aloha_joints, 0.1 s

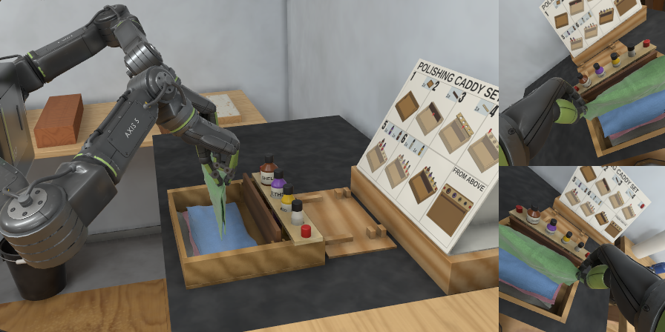R joints 75 57 -55 116 63 -88 52, 494 -236 191, 1 6 -100, 100 2 1, 0, tips 16 47 123, 16 61 125, 6 45 63, -10 43 56, -22 42 51. L joints 113 16 -102 103 -107 77 -86, 491 -22 191, 1 -6 -100, -100 -3 -1, 0, tips 16 -47 122, 16 -62 124, 7 -45 63, -10 -43 56, -22 -42 51. Torso joints 370. Base. Camera 371 -1125 591, 19 90 -39, 97 -22 -5
[1.979, 0.277, -1.780, 1.797, -1.875, 1.337, -1.502, 0.00, 0.016, -0.047, 0.122, 0.016, -0.062, 0.124, 0.007, -0.045, 0.063, -0.010, -0.043, 0.056, -0.022, -0.042, 0.051, 1.303, 1.001, -0.966, 2.029, 1.107, -1.530, 0.899, 0.00, 0.016, 0.047, 0.123, 0.016, 0.061, 0.125, 0.006, 0.045, 0.063, -0.010, 0.043, 0.056, -0.022, 0.042, 0.051, 0.370, 0.000, 0.000, 0.000]

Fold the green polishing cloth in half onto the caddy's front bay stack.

[1.992, 0.281, -1.778, 1.837, -1.868, 1.349, -1.470, 0.00, 0.016, -0.052, 0.120, 0.017, -0.055, 0.122, 0.007, -0.045, 0.063, -0.010, -0.043, 0.056, -0.021, -0.042, 0.051, 1.326, 1.034, -0.990, 2.072, 1.130, -1.525, 0.928, 0.00, 0.018, 0.063, 0.116, 0.019, 0.041, 0.117, 0.006, 0.045, 0.063, -0.011, 0.042, 0.056, -0.021, 0.041, 0.051, 0.368, 0.000, 0.000, 0.000]
